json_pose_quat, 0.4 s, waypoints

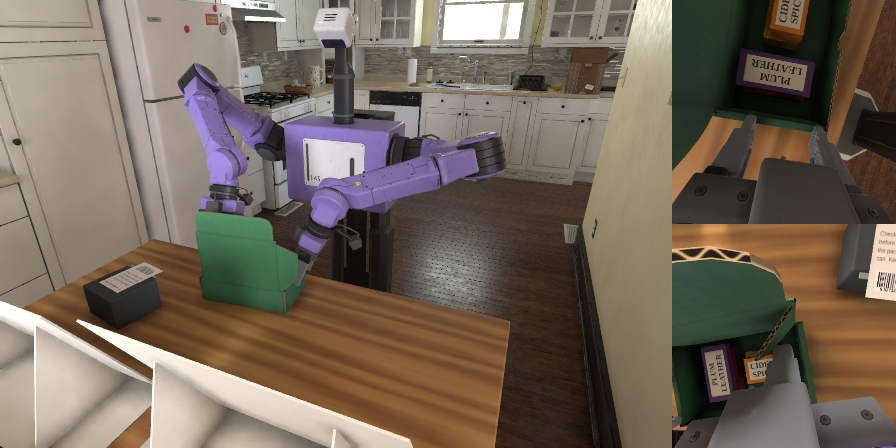R 533 -116 117, 42 6 -90, 14 -99 0, 0. L 470 73 69, 6 -39 -92, -99 -14 0, 64. Base. Camera 1225 524 582, -83 -39 -41, -42 91 -1
{"right": {"position": [0.533, -0.116, 0.117], "rotation": [0.016, -0.973, -0.068, -0.219], "gripper": 0.000}, "left": {"position": [0.470, 0.073, 0.069], "rotation": [0.131, 0.741, -0.641, 0.153], "gripper": 0.064}, "base": [0.000, 0.000, 0.000]}

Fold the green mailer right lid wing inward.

{"right": {"position": [0.562, -0.102, 0.115], "rotation": [0.012, -0.974, -0.064, -0.218]}, "left": {"position": [0.470, 0.074, 0.059], "rotation": [0.126, 0.740, -0.645, 0.146]}}
